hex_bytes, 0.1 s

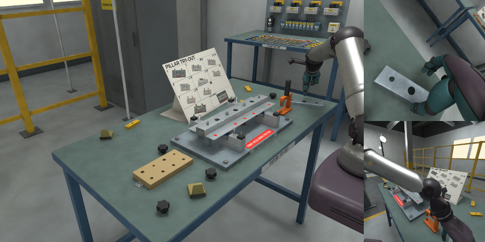R 616 534 1375, 0 100 -1, 40 1 92, 68, tips 15 5 125, 24 88 125, 6 89 125, -10 40 66, -21 40 59. Base. Camera 591, -2 45 89, 100 4 0

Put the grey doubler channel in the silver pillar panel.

8008008008008008004B4800800800800800800800800800800800800800800800800800800
